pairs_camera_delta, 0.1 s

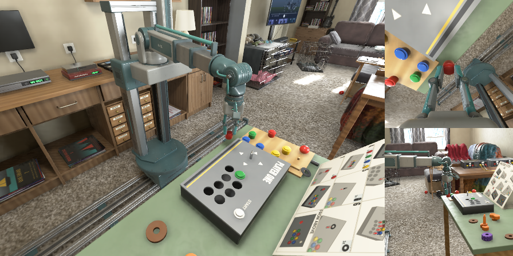R 151 8 747, 0 82 57, -100 -3 4, 24. Base. Camera 513, 1 -82 -57

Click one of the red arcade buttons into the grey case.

position x=-2 y=-26 z=-53 rotation rx=+0.0 ry=+0.8 rz=+0.6 grip=-12 | base forward=+0 left=+0 turn_left=+0.0
